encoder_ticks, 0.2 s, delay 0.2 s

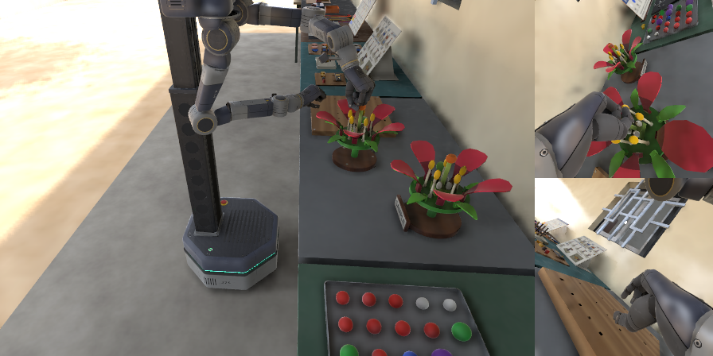R joints 3 -15 -29 99 -93 15 84, 425 75 935, 59 49 -64, 47 44 77, 15, tips 15 26 125, 15 68 125, 7 43 74, -10 40 66, -22 39 59. L joints -14 85 -88 56 68 -55 28, 523 -232 1036, 1 -1 -100, -67 75 -1, 0, tips 35 -65 102, 21 -42 63, 5 -40 64, -10 -37 59, -22 -38 54. Torso joints 648. Base. Camera 318 -1313 1519, -7 81 -58, 100 8 -2
2083,1880,1719,3175,985,2224,3003,15,15,26,125,15,68,125,7,43,74,-10,40,66,-22,39,59,1883,3020,1052,2686,2827,1422,2361,0,35,-65,102,21,-42,63,5,-40,64,-10,-37,59,-22,-38,54,648,0,0,2048

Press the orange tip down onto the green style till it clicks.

2084,1885,1720,3171,982,2226,3011,15,15,25,125,15,68,125,6,44,73,-10,40,66,-21,39,59,1883,2991,1045,2675,2814,1441,2356,0,35,-65,101,21,-42,63,6,-41,64,-10,-37,58,-22,-38,55,648,0,0,2048
